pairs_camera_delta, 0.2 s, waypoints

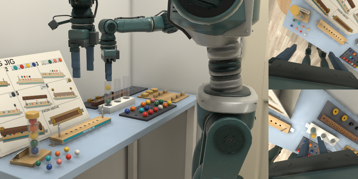R -107 -50 1461, 0 97 23, -20 -22 95, 28. L -150 -58 1043, 0 97 23, 20 -22 95, 110. Base. Camera 431, 0 -97 -23

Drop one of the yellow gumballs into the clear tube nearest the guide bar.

R: position x=+0 y=+0 z=+0 grip=+4 | base forward=+0 left=+0 turn_left=+0.0
